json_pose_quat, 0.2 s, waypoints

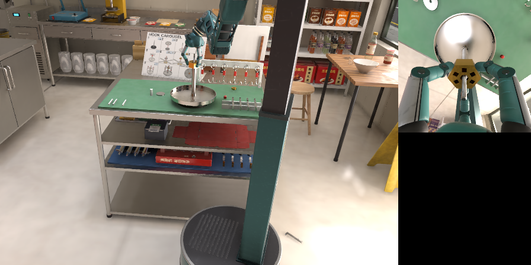R 374 -394 1038, 0 0 -100, -95 -33 0, 50, tips 0 -33 152, 28 16 152, -30 17 152. Base. Camera -189 1199 1558, 27 -83 -49, -94 -33 4
{"arm": {"position": [0.374, -0.394, 1.038], "rotation": [0.002, -0.814, 0.580, 0.000], "gripper": 0.050, "thumb": [0.000, -0.033, 0.152], "index": [0.028, 0.016, 0.152], "middle": [-0.030, 0.017, 0.152]}, "base": [0.000, 0.000, 0.000]}

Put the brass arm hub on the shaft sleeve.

{"arm": {"thumb": [0.000, -0.034, 0.152], "index": [0.029, 0.016, 0.152], "middle": [-0.031, 0.017, 0.152]}}
